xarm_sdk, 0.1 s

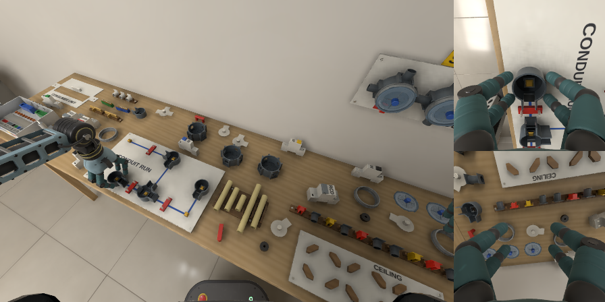R 247 -527 1040, 0 1 -100, 55 84 0, 58, tips 19 -37 131, 19 37 131, -19 37 131, -19 -37 131. L 470 388 892, 0 0 -100, 89 -46 0, 44, tips 19 30 131, 19 -30 131, -19 -30 131, -19 30 131. Base. Head 0 52. Camera 127 0 1475, 61 0 -79, 0 -100 0
right.set_servo_cartesian([247.3, -526.9, 1040.1, 179.7, -0.5, 146.9])
right.set_gripper_position(440)
right.move_thumb(18.8, -37.1, 131.1)
right.move_index(18.6, 36.9, 130.8)
right.move_middle(-18.6, 37.1, 130.8)
right.move_ring(-18.6, -37.2, 131.1)
left.set_servo_cartesian([470.1, 387.8, 891.5, -179.9, 0.3, 62.3])
left.set_gripper_position(335)
left.move_thumb(18.8, 30.3, 130.8)
left.move_index(18.6, -29.9, 130.8)
left.move_middle(-18.6, -29.6, 130.8)
left.move_ring(-18.6, 29.5, 130.8)
base.move(0.0, 0.0, 0.0)
head.move(-0.1, 52.1)

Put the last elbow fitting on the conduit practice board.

right.set_servo_cartesian([205.0, -595.9, 1014.5, 180.1, -0.2, 129.9])
right.set_gripper_position(445)
right.move_thumb(18.8, -37.2, 131.1)
right.move_index(18.6, 37.7, 130.8)
right.move_middle(-18.6, 37.4, 130.8)
right.move_ring(-18.6, -37.6, 131.1)
left.set_servo_cartesian([467.5, 389.1, 926.1, -179.8, 0.3, 62.4])
left.set_gripper_position(357)
left.move_thumb(18.8, 31.0, 130.9)
left.move_index(18.6, -31.0, 130.8)
left.move_middle(-18.6, -30.8, 130.8)
left.move_ring(-18.6, 31.6, 130.8)
